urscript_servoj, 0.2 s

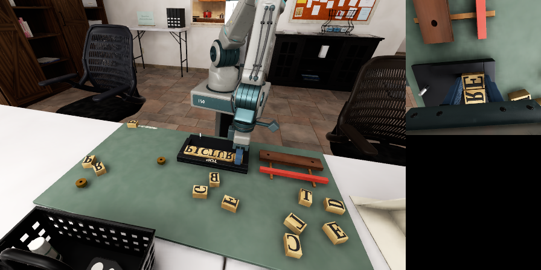R joints -44 39 -20 122 31 24 80, 433 191 49, 0 0 -100, 99 17 0, 41. Torso joints 495. Base. Camera 927 263 476, -75 -32 -57, -40 92 1
servoj([-0.7656, 0.6795, -0.3467, 2.1282, 0.5445, 0.4197, 1.3890])
rq_move(160)
set_torso([0.495])
set_base([0.000, 0.000, 0.0000])

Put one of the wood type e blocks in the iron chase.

servoj([-0.7649, 0.6826, -0.3465, 2.1264, 0.5476, 0.4188, 1.3920])
rq_move(125)
set_base([0.000, 0.000, -0.0003])
